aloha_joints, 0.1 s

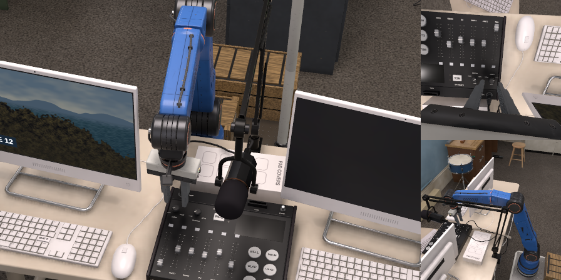R joints -4 16 82 1 90 10, 916 -18 112, -15 0 -99, -9 -100 1, 38. Camera 2174 277 1470, -74 -12 -66, -18 98 2
[-0.077, 0.274, 1.438, 0.012, 1.579, 0.171, 0.30]

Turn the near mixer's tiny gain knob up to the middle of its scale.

[-0.077, 0.273, 1.449, 0.012, 1.569, 0.170, 0.30]
